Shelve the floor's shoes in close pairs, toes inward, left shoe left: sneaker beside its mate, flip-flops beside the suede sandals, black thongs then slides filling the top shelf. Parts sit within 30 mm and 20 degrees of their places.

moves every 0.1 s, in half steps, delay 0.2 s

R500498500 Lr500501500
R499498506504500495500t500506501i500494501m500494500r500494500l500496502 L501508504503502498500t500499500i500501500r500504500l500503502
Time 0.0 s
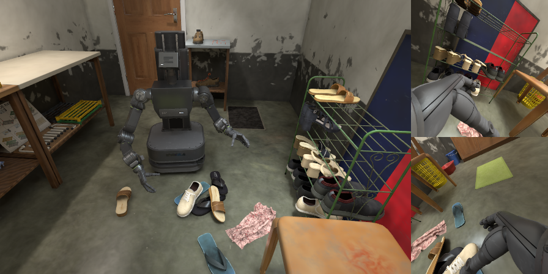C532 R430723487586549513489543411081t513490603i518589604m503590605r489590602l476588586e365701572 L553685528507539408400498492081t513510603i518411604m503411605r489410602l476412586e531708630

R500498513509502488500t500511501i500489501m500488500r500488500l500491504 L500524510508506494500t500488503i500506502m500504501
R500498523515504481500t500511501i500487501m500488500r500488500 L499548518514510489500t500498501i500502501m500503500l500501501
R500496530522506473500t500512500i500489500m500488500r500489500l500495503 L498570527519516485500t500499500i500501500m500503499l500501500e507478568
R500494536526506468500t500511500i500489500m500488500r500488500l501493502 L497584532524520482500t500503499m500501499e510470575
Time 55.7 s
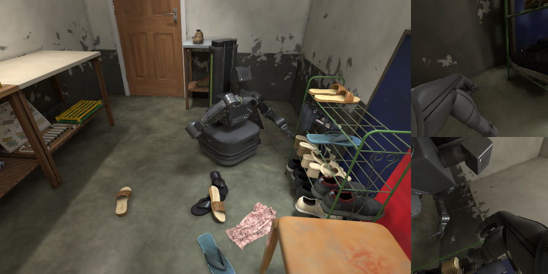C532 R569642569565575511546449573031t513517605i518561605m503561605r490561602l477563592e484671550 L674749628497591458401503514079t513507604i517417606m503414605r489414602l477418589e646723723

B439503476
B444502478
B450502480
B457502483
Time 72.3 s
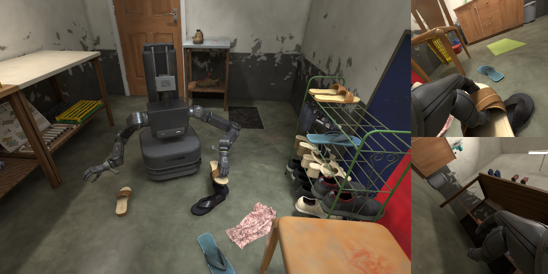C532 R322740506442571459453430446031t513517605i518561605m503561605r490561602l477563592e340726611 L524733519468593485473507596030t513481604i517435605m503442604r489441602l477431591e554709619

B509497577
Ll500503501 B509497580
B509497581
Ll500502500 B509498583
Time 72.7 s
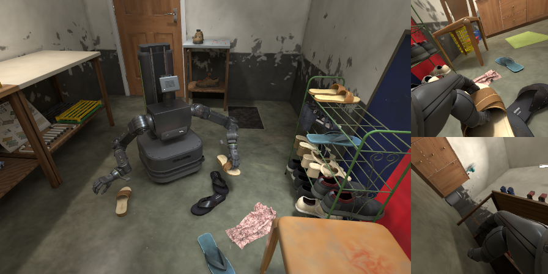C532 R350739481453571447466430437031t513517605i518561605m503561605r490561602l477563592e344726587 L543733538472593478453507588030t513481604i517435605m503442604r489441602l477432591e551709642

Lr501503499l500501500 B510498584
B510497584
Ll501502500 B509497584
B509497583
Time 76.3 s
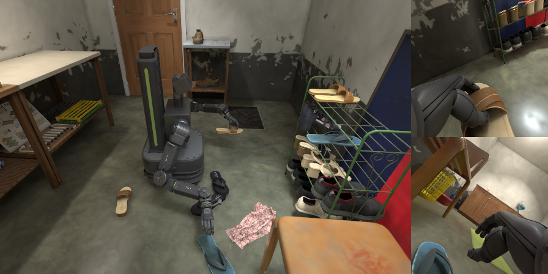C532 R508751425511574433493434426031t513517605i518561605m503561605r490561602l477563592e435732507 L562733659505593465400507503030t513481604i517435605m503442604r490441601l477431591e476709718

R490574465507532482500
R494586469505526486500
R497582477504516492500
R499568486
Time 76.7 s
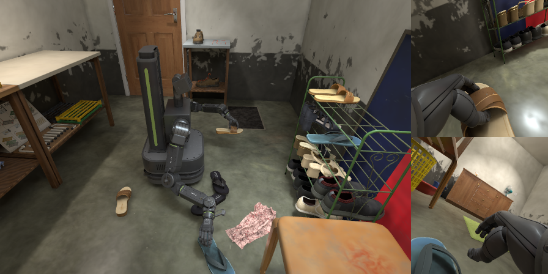C532 R505762417506575434470439427031t513517605i518561605m503561605r490561602l477563592e447737507 L562733659505593465400507503030t513481604i517435605m503442604r490441601l477431591e476709718

R499542493
hold
hold
hold
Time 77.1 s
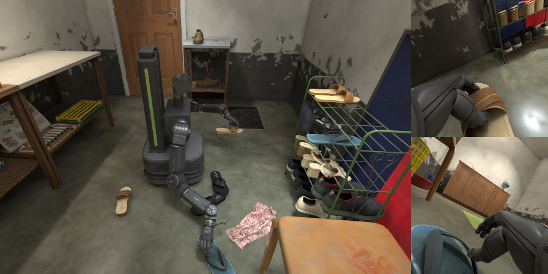C532 R505773414504576435465440428031t513517605i518561605m503561605r490561602l477563592e455738508 L562733659505593465400507503030t513481604i517435605m503442604r490441601l477431591e475709718

R500512487
R502526476498500501500 Lr500503499
R503536468
R504536469497500500500t500504500i500497500m500498501r500497500l500499500
R503524478t500506500i500495500m500496501r500495500l500496500
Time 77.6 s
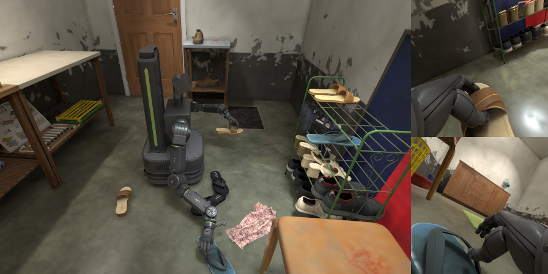C532 R505776412504576435465440428031t513517605i518561605m503561605r490561602l477563592e457738507 L562733659505593465400507503030t513481604i517435605m503442604r490441601l477431591e475709718

R501512489t500506499i500495500m500496500r500495500
R501506494t500506500i500495500m500494500r500494500l500496500
Rt500505500i500495500m500494500r500494500l500495500
R500502497i500495500m500495500r500494500l500495500
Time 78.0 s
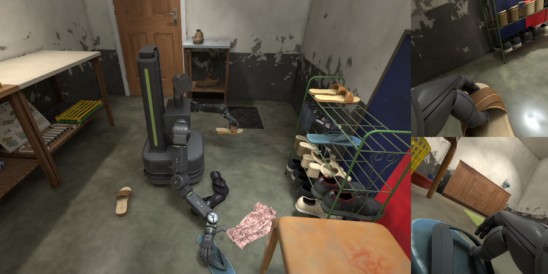C532 R506781408504575434465439429022t513522605i518557605m503558606r490557602l477560592e462736504 L562733659505593465400507503030t513481604i517435605m503442604r489441601l477431591e475709718

Rt500505500i500495500m500494500r500494500l500494500
R500500497t500505500i500495500m500494500r500494500l500494500
R500500497t500505500i500495500m500494500r500494500l500494500
R500502497t500500499i500496500m500494500r500494500l500494500
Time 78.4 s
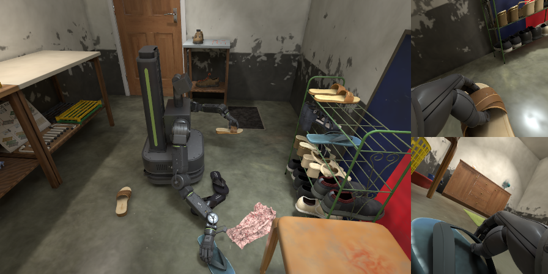C532 R506781407504575434465439429011t513528605i518551605m503551606r490550603l477554592e463736504 L562733659505593465400507503030t513481604i517435605m503442604r489441601l477431591e475709718

R500502497t500503499i500498499m500498499l500493500 Li501505500
Rt500511497i499494498m500499499
Rt501519494i499491496m500498498
Rt502522491i499487495m500496498
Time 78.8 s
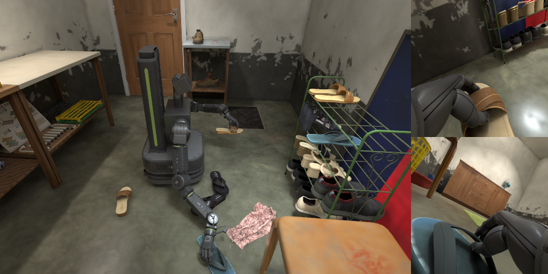C532 R506781407504575434465439429005t513529605i518548606m503545606r490543603l476546592e464736503 L562733659505593465400507503030t513481604i517435605m503442604r489441601l477431591e475709718

Rm500495497 Lr500502500
Ri499486494m501494497r500499500l501499499
R500494500i499485494 L498498497
R500474500t501518492 L490498475500504500500i500505499
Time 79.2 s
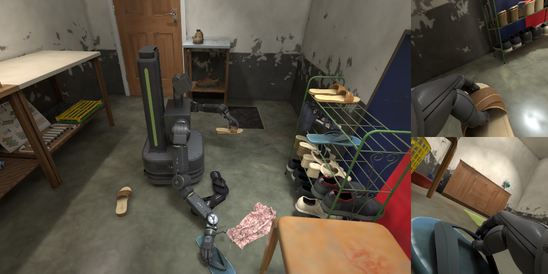C532 R506782407504575434465439429001t513533604i517549606m503546605r490542603l476543592e464736503 L562733659505593465400507503030t513481604i518435605m503442604r489441601l477431591e475709718

R500450500 L481498449500506500500r500503499
R501426502e462498497 L476498433500508500500
R505410506500496500500 L477496434500508500500
R518400524500490497500t503519492i501489495r500497498 L483496455t500493499
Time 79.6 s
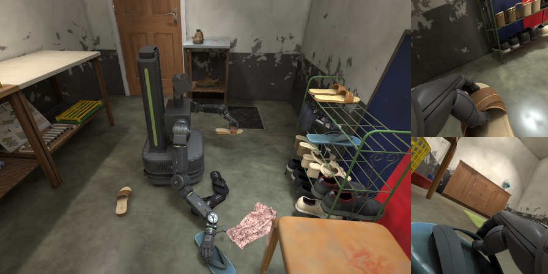C532 R506778407504575434465439429001t512533604i516547605m504546605r490541603l477542591e462736504 L560733655505593465400507505030t513481604i518435605m503442604r489441601l477431591e476710717

R530400542502480496500 L491498479501504502500
R546408563501472494500
R557416577499464493500e450498514
R566422585499460493500e453496508
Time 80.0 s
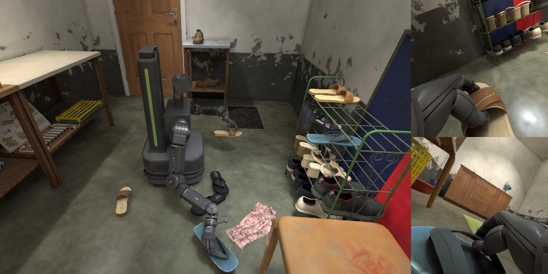C532 R509762410508575435468440427001t512533604i517547605m504546605r489541602l477542591e454736504 L557733647503594465401507508030t513481604i518435605m503442604r489441601l477431591e479714714

R566424588499458493500e460492503
R566426588499458493500e466490499
R566424588501458492500e472488494
R567424587501458492500e480486488
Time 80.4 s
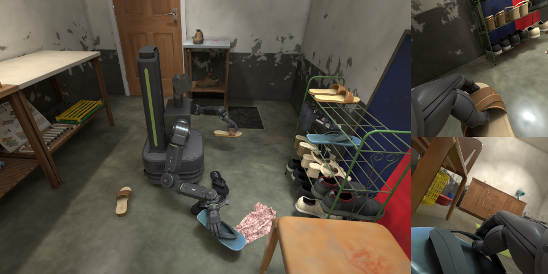C532 R520748425525575438483441421001t512533604i518547605m504546605r489541602l477542591e446735506 L557733646503594465401506509030t513481604i518435605m503442604r489441601l477431591e479714714

R567424587501458492500e488484481
R567424587501458492500e494480476 Ll501502500
R569424589501458492500e501478472
R567424587501458492500e508476468
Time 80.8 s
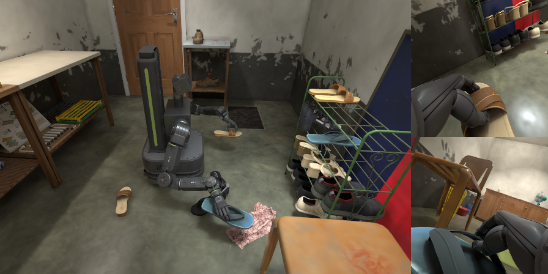C532 R532735440543573447500441419001t512533604i518547605m504546605r489541602l477542591e442733504 L557733646503594465401506509030t513481604i518435605m503442604r489441601l477431591e479714714

R569424586501458492500t504519492i499489496m500493497r501497499e515474463
R569422586500458490500e522472460
R569422586501458492500e530470457 Ll500502500
R567422587501458492500e536468455
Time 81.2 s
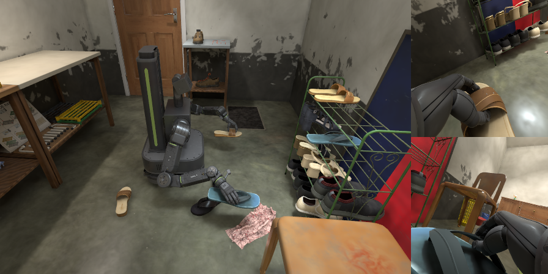C532 R544722456558571460518441421001t512533604i518547605m504546605r489541602l477542591e443729499 L557733646503594465401506509030t513481604i518435605m503442604r489441601l477431591e479714714

R567422587501458492500e543464454
R569424586501458492500e547460453
R568422584501458492500e554454453
R568422584501458492500e559450455
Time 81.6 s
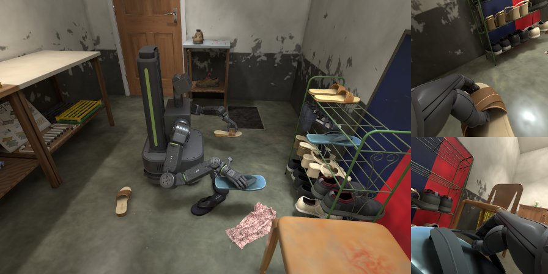C532 R556709472569568476534440428001t513533604i518547605m504545605r490540602l477542591e449724491 L557733646503594465401506509030t513481604i518435605m503442604r489441601l477431591e479714714

R568422584501458492500e563444454
R566424583501458492500e564440458 Lr501502500
R563428575501462492500e562436462
R552438561502468493500
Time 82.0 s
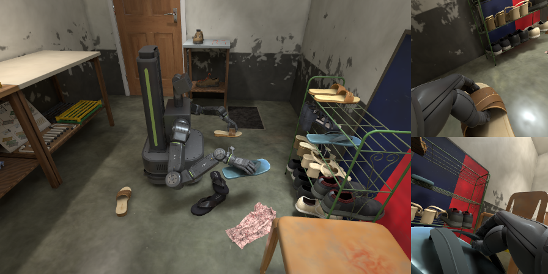C532 R568696487576565494548438438000t513533604i518547605m504545605r490540602l477542591e459716483 L557733646503594465401506509030t513481604i518435605m503442604r489441601l477431591e479714714

R538452546504476495500
R524470527502486496500
Lt500493499
hold
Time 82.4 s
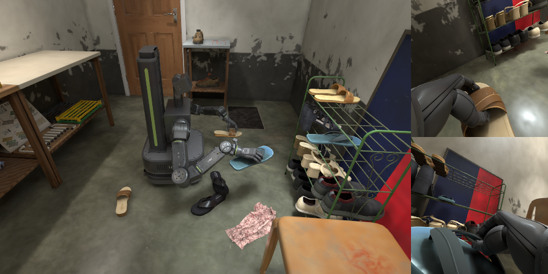C532 R578685500578562510557437448000t513533604i518547605m504545605r490540602l477542591e468706478 L557733646503594465401506509030t513481604i518435605m503442604r490441601l477431591e479714714

hold
hold
R499494498 L500494500
R499486498e499486498 L499486498e500490500
R500474500e499472498 L499474498e500476500
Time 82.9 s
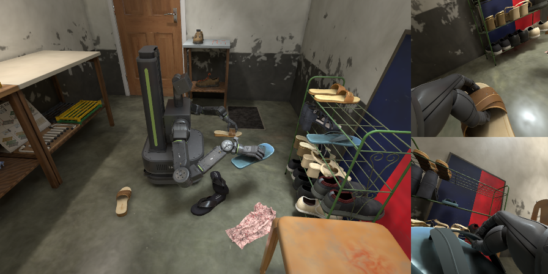C532 R579683501578561512558436450000t513533604i518547605m504545605r490540602l477542591e470704478 L557733646503594465401506509030t514481604i518435605m503442604r490441601l477431591e479714714

R498460501e499458498 L500460500e498460501
R498448501e502448499 L498448501500500500500e500450500
R497434500e503440498 L498434501e503444500
R499430498e505438496 L498432501e504442502
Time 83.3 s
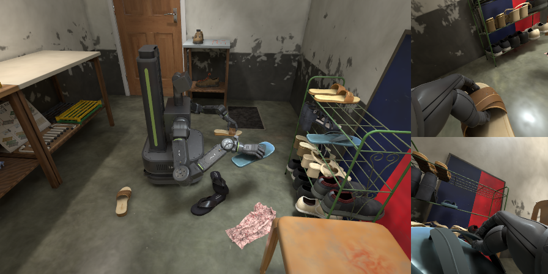C532 R579680501578561512558436450000t513533604i518547605m504545605r490540602l477542591e470700477 L557729646503594465401506509030t514481604i518435605m503442604r490441601l477431591e479710714

R500440500e502444499 L500440500e503446500
R500444500e502444499 L500444500e503446500
R498446501e500446500 L500444500t501493499e500448500
R497444500e500446500 L500444500e500446500
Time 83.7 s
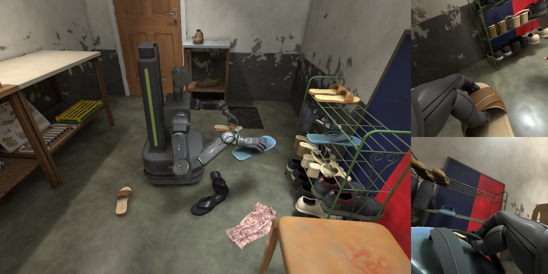C532 R579669501578561512558436449000t513533604i518547605m504545605r490540602l477542591e470690477 L557718646503594465401507509030t514481604i518435605m503442604r490441601l477431591e480700714

R498444501e500446500 L498446501e500446500
R498446501e500446500 L498446501t499493499e500448500
R498444501e502446499 L498444501e500448500
R497446500e500448500 L500446500e500448500
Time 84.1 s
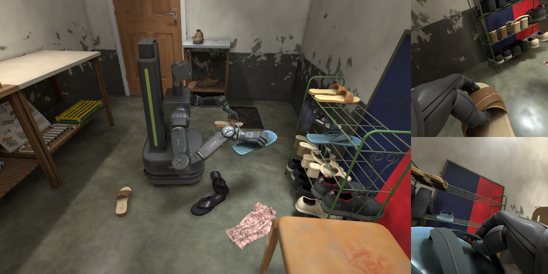C532 R579659501578561512558436449000t513533604i518547605m504545605r490540602l477542591e470681477 L557709646503594465401507509030t515481604i518435605m503442604r490441601l477431591e480691714

R497444500e500446500 L500444500e500446500
R498446501e500446500 L500446500e500446500
R500444500e500446500 L498446501e500446500
R500450500e498448501 L498450501e498448501
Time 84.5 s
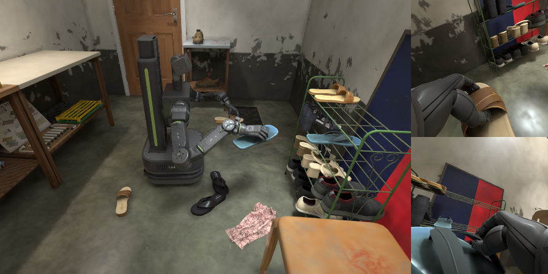C532 R579650501578561512558436449000t513533604i518547605m504545605r490540602l477542591e470671477 L557700646503594465401507509030t514481604i518435605m503442604r490441601l477431591e480682714

R497460500e497456502 L498460501e497452500
R497474500e497472502 L500474500e497468500
R498486501
hold
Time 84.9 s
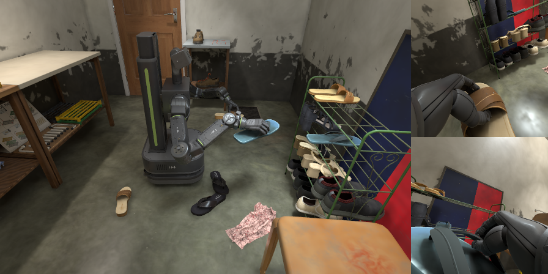C532 R579642501578561512558436450000t513533604i518547605m504545605r490540602l477542591e470662477 L557691646503594465401507509030t514481604i518435605m503442604r490441601l477431591e479673714

hold
hold
hold
B501502498
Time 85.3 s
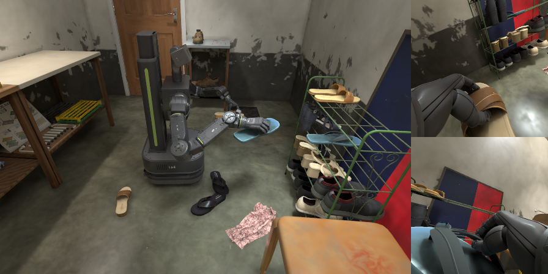C532 R579640501578561512558436449000t513533604i518547605m504545605r490540602l477542591e470661477 L557690646503594465401506509030t514481604i518435605m503442604r490441601l477431591e479671714

L498496501 B503510489
B506522475
B510535461
B514545449
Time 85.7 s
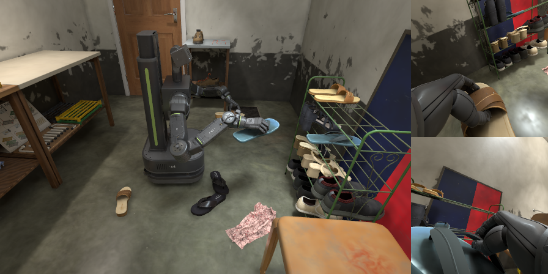C532 R578641501578561510557436448000t513533604i518547605m504545605r490540602l477542591e469661479 L559690646502594465401507511030t514481604i518435605m503442604r490441601l477431591e481671715

B517552440
Rt504519492i499488495m500494497 Li499505499 B518557434
B519559431
B520560431
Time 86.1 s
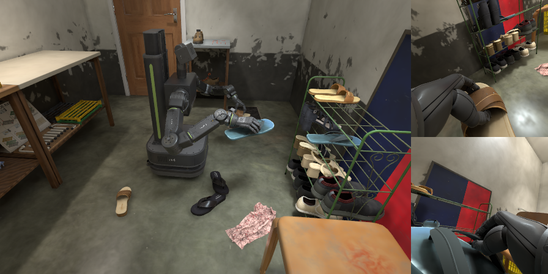C532 R566640501579561497548436440000t513533604i518546605m504545605r490540602l477542591e457661494 L572690647497594465404507527030t514481604i518435605m503442604r490441601l477431591e503671726

B519558434
B517553439
B514545447
B511535459
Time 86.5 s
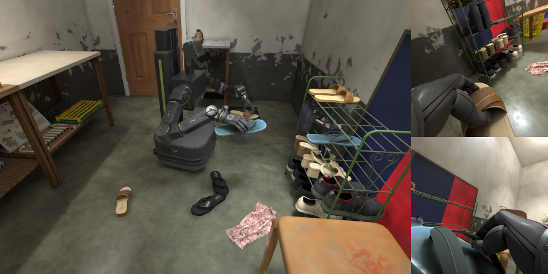C532 R552640503577561481534436431000t513533604i517546605m504545605r490540602l477542591e443661520 L587690646489594466411506546030t514481604i517435604m503442604r490441601l477431591e537671737

B508524472
B504513485
B503505495
L497496500 B506505498
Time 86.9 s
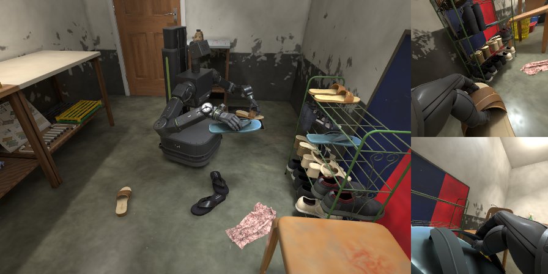C532 R545640505574561473526436428000t513533604i517546605m504545605r490540602l477542591e438661536 L596690643486594468417506556030t514481604i517435604m503442604r490441601l477431591e559671740

Lt499493499 B513510495
B521516491
B529521489
B535526486
